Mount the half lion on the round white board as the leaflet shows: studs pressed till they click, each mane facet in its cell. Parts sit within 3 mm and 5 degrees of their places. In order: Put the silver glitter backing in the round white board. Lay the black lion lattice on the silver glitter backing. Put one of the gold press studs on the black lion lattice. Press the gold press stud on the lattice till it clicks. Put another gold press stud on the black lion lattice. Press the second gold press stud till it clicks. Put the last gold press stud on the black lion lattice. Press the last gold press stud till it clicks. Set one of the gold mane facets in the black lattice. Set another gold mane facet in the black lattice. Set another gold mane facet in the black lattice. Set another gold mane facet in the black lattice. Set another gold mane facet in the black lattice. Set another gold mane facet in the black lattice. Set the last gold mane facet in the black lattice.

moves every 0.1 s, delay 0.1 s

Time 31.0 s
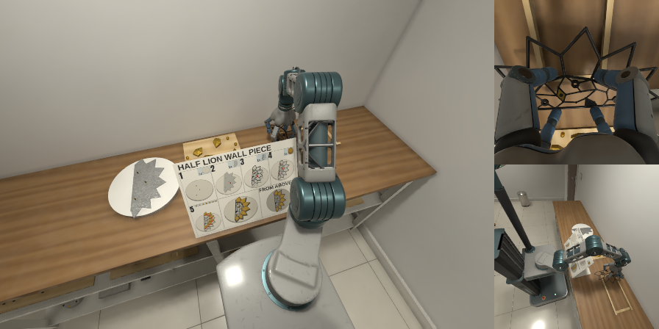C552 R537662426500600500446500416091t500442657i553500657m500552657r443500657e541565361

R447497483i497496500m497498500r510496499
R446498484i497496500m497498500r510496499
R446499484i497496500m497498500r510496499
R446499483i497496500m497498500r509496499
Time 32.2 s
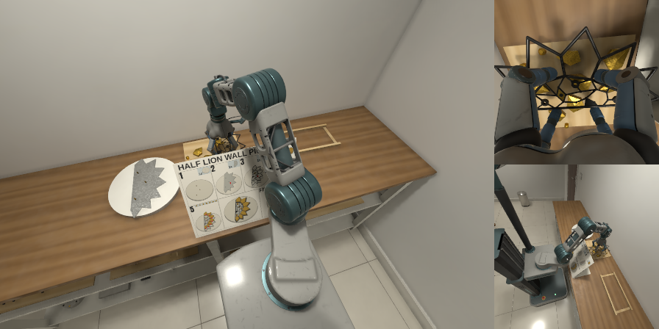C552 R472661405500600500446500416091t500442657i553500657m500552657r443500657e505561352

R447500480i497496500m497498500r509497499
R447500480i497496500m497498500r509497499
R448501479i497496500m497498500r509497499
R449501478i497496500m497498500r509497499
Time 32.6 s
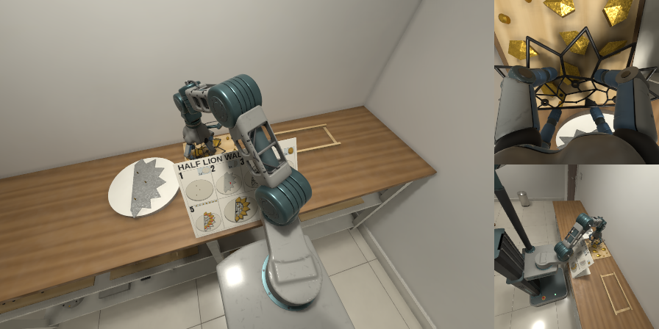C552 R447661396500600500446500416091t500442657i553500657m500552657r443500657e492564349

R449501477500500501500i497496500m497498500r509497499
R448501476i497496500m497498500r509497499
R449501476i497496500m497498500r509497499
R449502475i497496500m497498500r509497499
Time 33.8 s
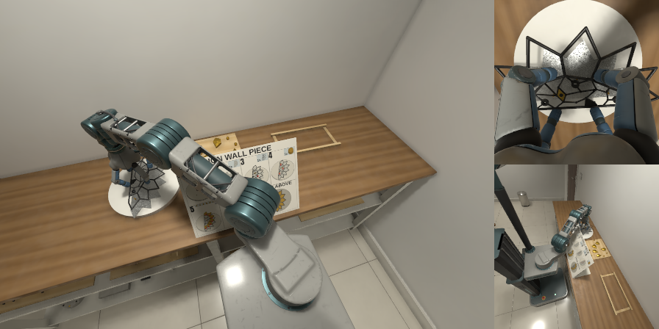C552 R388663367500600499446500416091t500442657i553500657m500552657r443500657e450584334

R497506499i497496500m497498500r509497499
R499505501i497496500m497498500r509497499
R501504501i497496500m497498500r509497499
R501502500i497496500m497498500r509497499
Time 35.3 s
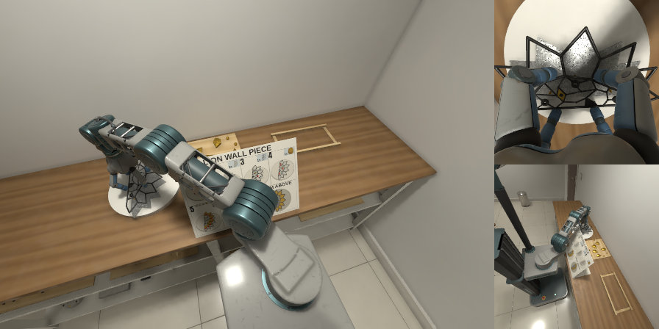C552 R385667365500600500446500416091t500442657i553500657m500552657r443500657e448587334

R500511500i497496500m497498500r509497499
R500511500i497496500m497498500r509497499
R500510500i497496500m497498500r509497499
R500508500t500506500i498497500m497498500r507497500
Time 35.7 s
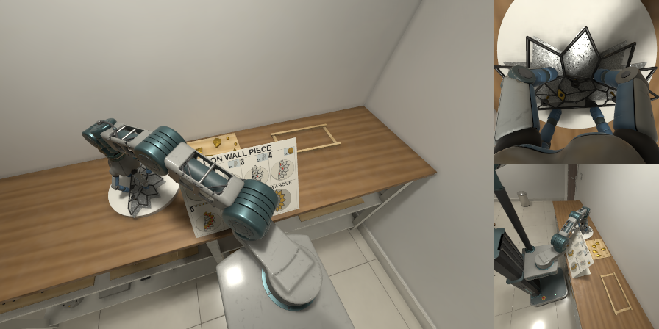C552 R384671365500600500446500416091t500442657i553500657m500552657r443500657e448589334

Rt500502500i499499500m499499500r502499500
R500501500t500499500i501500500m500501500r499500500
Rt500497500i503500500m500504500r497500500
Rt500495500i506500500m500506500r495500500
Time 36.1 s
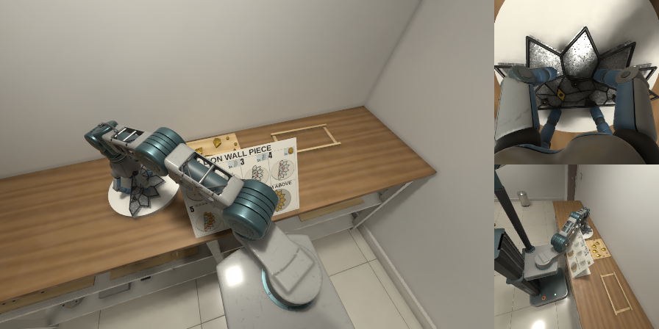C552 R384673365500600500446500416092t500441657i554500657m500552658r442500658e447590334

Ri505500500
Rt500499500i506500500m500507500r498500500
Rt500501500
hold
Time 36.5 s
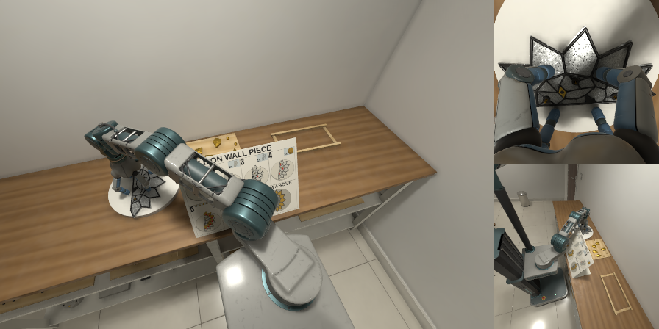C552 R384673365500600500446500416101t500436657i558500657m500557658r438500658e447590334

Rt500501500m500502500
hold
hold
R501492500
R504484502t500506500i494500500m500494500r506500500
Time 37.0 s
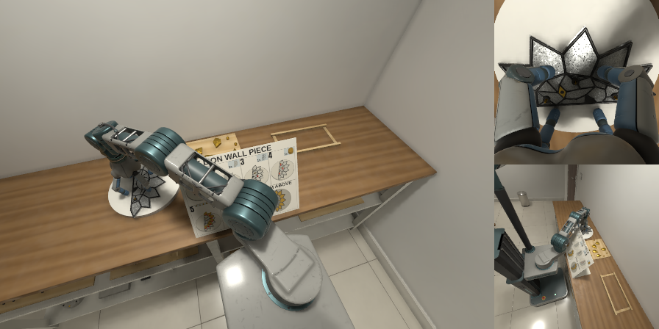C552 R384673365500600500446500416104t500438657i561500657m500561658r438500658e447590334

R513479508t500512500i488500500m500488500r512500500
R524480514t500512500i488500500m500488500r512500500
R536486522500501500500t500512500i488500500m500488500r512500500
R543492526500502500500t500512500i488500500m500488500r512500500
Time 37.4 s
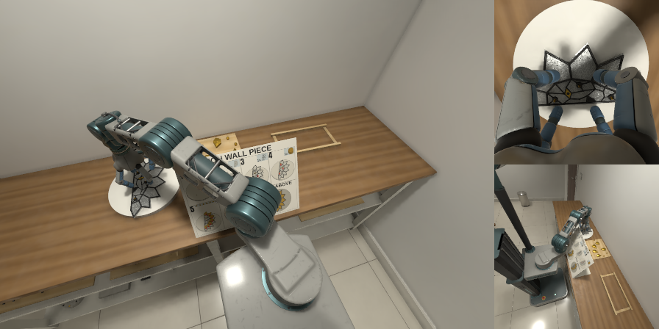C552 R391665369499600500446500416083t500449657i551500658m500551658r448500658e452584336

R547495529t500512500i488500500m500488500r512500500
R547495529499502499500t500512500i488500500m500487500r512500500
R548496529499502499500t500512500i488500500m500487500r513500500
R548497529500502500500t500512500i488500500m500487500r513500500
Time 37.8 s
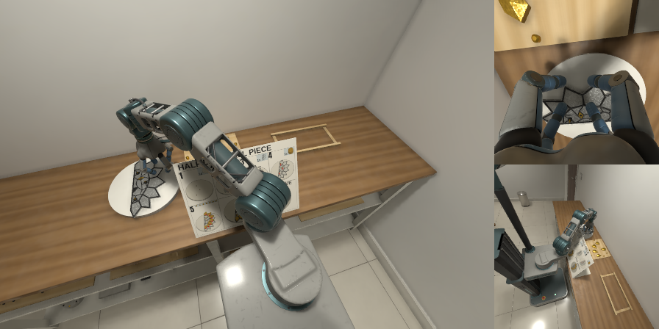C552 R410663381500600500443500418054t500464657i538500658m500537658r462500658e465575342

R547497529500502500500t500505500i494500500m500495500r506500500
R547496528t500504499i493500498m500493498r506500498e532493515
R547497528500502499500t500503500i495500500m500496500r505500500
R548498529t500503499i496500498m500495498r505500498
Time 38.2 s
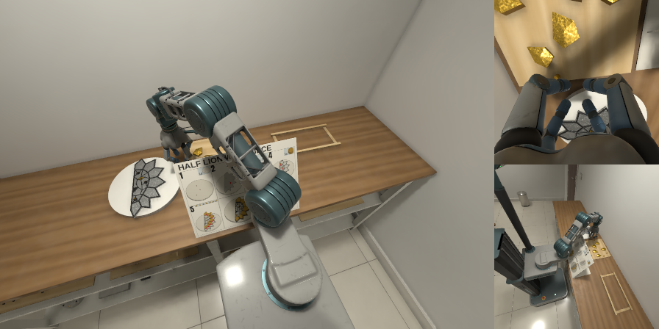C552 R430662393499600500441500419036t500473657i528500657m500527657r472500657e479570348

R547498529500502500500t500505498i493500497m500492497r508500497
R547499529500502500500t500501500i499500500m500499500r501500500
R547499529500502500500t500503499i496500499m500496499r504500499
R547499529500502499500t500503499i495500498m500495498r505500498
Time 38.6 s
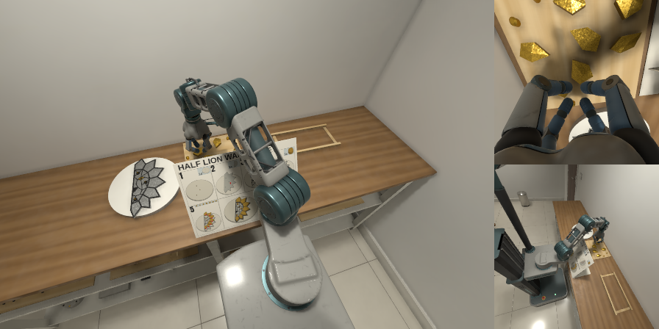C552 R447661404499600500439500420026t500477656i523500655m500521655r478500655e491568354

R547500529500502499500t500499501i501500501m500501501r499500501
R547500529500502500500t500501500i498500500m500498500r502500500
R548500529t500498501i503500502m500503502r497500502
R546500528500501500500t500498501i503500502m500504502r497500502
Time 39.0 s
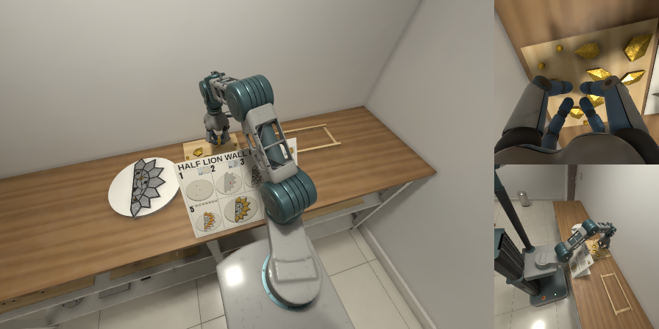C552 R469661418500600500437499422024t500477656i521500656m500520656r479500656e502568359

R540501524500502500500r496500502
R532503519t500499501
R520506512
R509509505
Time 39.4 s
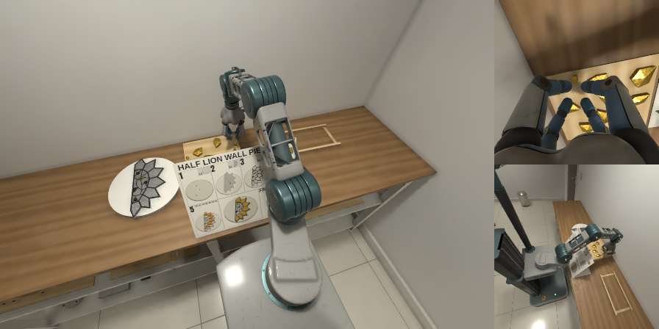C552 R485662427499600499436499423029t500475657i524500657m500524657r476500657e510571365

R502507502
R500504501
hold
hold
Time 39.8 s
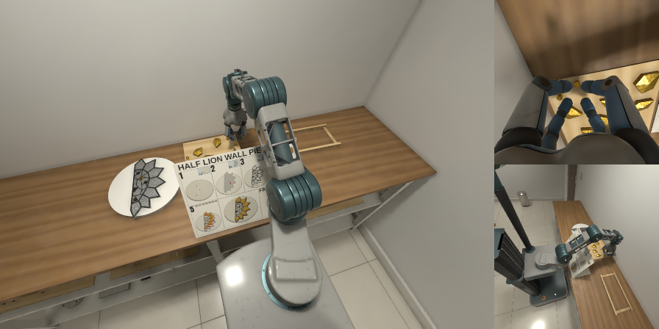C552 R486664428499600500436499423029t500476658i524500657m500524658r476500658e511572366

R500500499
hold
hold
R498507500
R497516499
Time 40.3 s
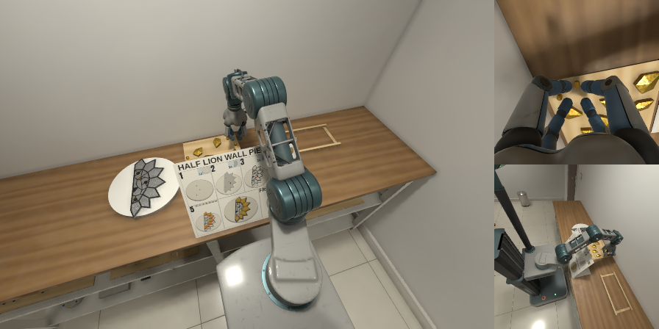C552 R486664428499600500436499423029t500476658i524500657m500524658r476500658e511572366

R496524499
R497526499
R498523499
R500516500
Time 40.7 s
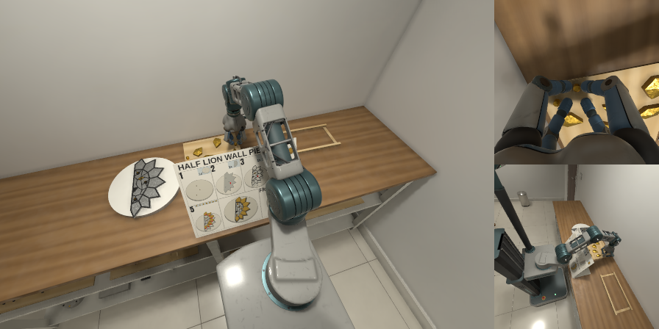C552 R485673428500600500436499423029t500476658i524500657m500524658r476500658e510576368

R500508500
hold
hold
Rt500506500i494500500m500494500r506500500
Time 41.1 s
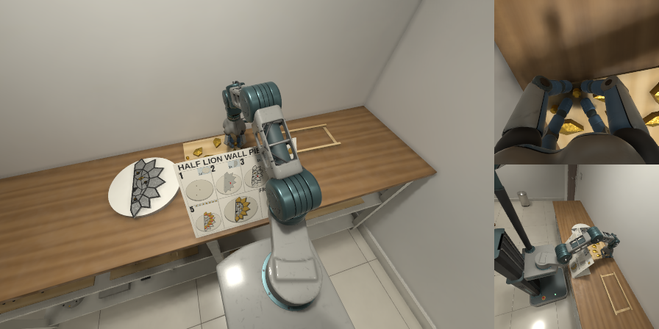C552 R485677428499600500436500423029t500476657i524500657m500524658r476500658e509578369

Rt500512500i488500500m500488500r512500500
Rt500512500i488500500m500488500r512500500
Rt500503499i495500498m500494498r506500498
Rt500503497i494500496m500493496r506500496
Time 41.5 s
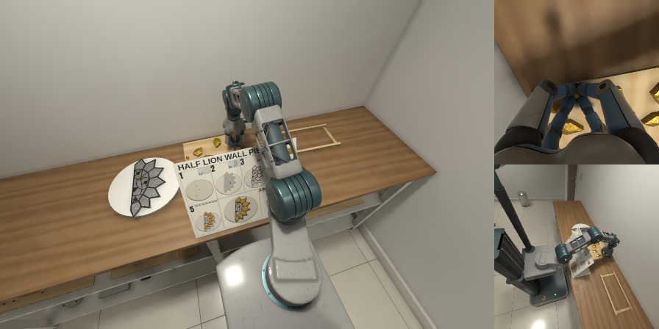C552 R485677428499600500436500423011t500485658i516500658m500516659r485500658e509578369

Rt500503497i494500496
Rm500495497r505500497
Ri495500498r504500498
hold
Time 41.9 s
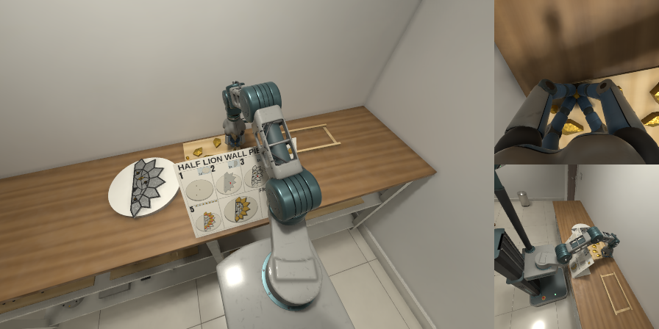C552 R485677428499600500436499423011t500485657i515500657m500515657r485500657e509578369

hold
R499492499
R496484497
R484479490
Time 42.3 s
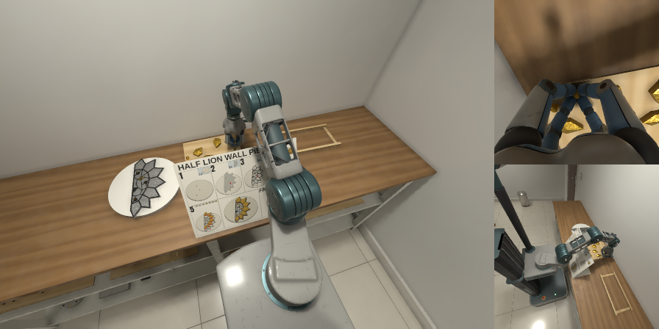C552 R484675427499600500436499423011t500485657i515500657m500515657r485500657e509577369

R472481482
R461485475
R455488472
R453489471
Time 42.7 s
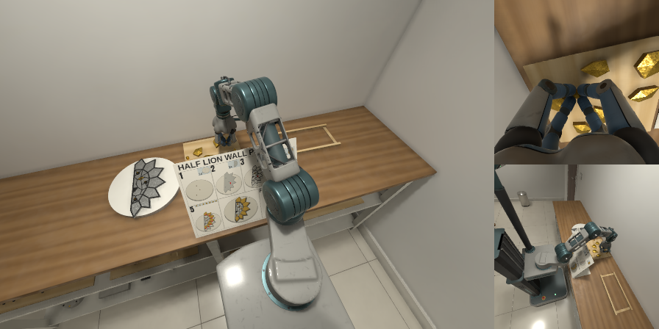C552 R472668419499600500436500423011t500485657i515500657m500515657r485500657e505572363

R453490470
R453490470
R453491470
R452492470
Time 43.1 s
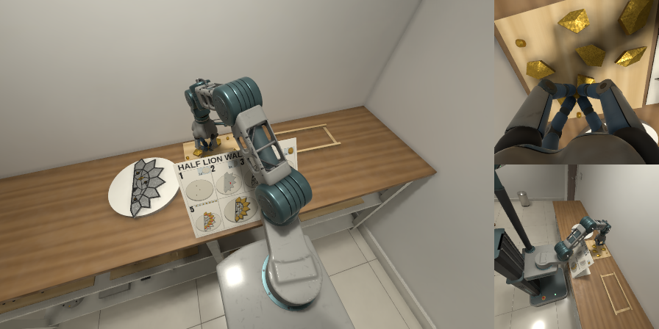C552 R452664407500600500436500423011t500485657i515500657m500515657r485500657e494568356

R453492470
R453492470
R453493469
R452494469
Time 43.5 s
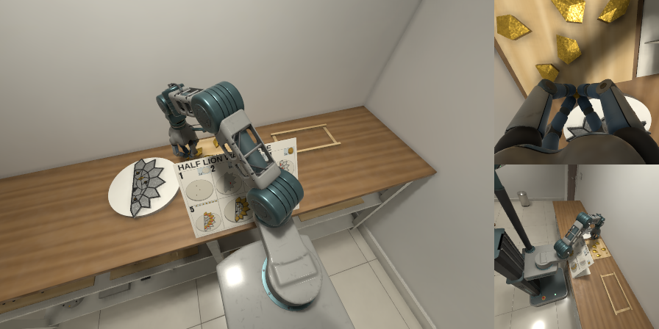C552 R435661396500600500436500423011t500485657i515500657m500515657r485500657e483568349

R452494470
R453494471
R453495470
R453495469
